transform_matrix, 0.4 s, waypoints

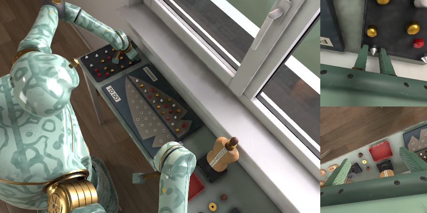R 342 -298 1094, 0 0 -100, 0 100 0, 110. L 549 415 801, 47 11 -88, -19 98 2, 25. Base. Camera 202 -416 1847, 27 42 -87, 90 -44 7
right matrix: -1.000 0.000 -0.001 0.342 0.000 1.000 0.000 -0.298 0.001 0.000 -1.000 1.094; gripper: 0.110
left matrix: -0.862 -0.186 0.472 0.549 -0.154 0.982 0.105 0.415 -0.484 0.018 -0.875 0.801; gripper: 0.025
base: 0.000 0.000 0.000

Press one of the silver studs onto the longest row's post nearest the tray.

left matrix: -0.861 -0.186 0.473 0.548 -0.154 0.982 0.105 0.415 -0.484 0.018 -0.875 0.801; gripper: 0.000
